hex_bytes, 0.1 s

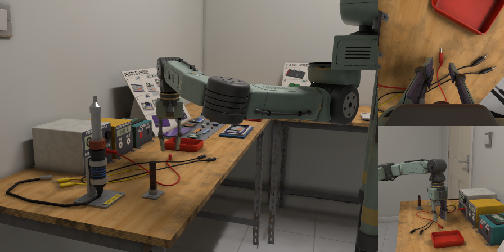R -61 307 1136, -1 100 7, 100 0 7, 35. Base. Camera 1121, 0 21 98, 100 0 0

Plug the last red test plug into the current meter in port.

7F7801880800800800D1A800800800
